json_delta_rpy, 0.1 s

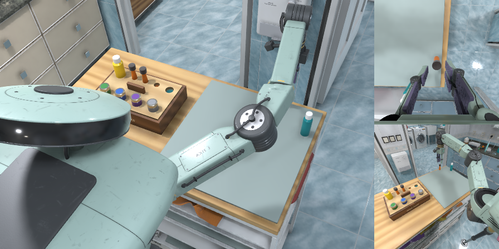R 829 -211 121, 0 0 -100, 100 2 0, 38. Base. Camera -110 -421 997, 55 36 -75, 47 -88 -8

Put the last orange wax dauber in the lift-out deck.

{"arm": {"position": {"x": 0.0, "y": 0.3, "z": -9.9}}}
